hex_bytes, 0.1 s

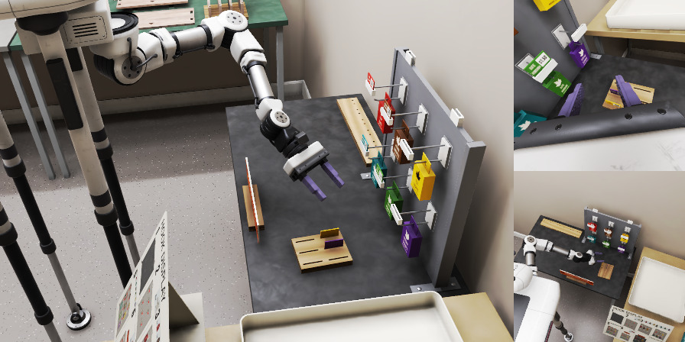R 146 878 1022, 60 48 -64, -74 5 -67, 58. Base. Camera 1769, -3 62 78, 100 5 0

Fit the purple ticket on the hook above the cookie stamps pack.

76D81F8527387E4871792800800800
